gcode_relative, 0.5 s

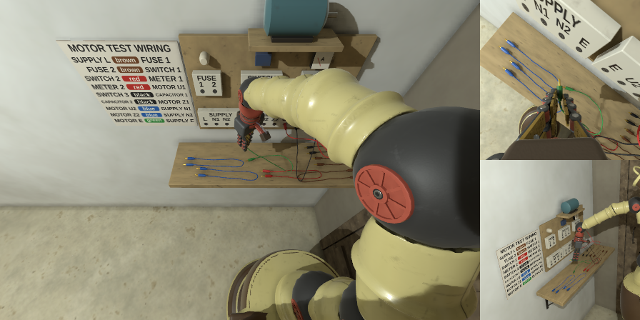R 546 147 167, 21 5 -98, 60 -80 9, 11. Base. Camera 49 189 742, 59 -3 -81, -4 -100 0

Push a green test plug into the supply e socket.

G91 G1 X10.8 Y24.4 Z24.0 A3.8 B-3.1 C-20.2 S0.0
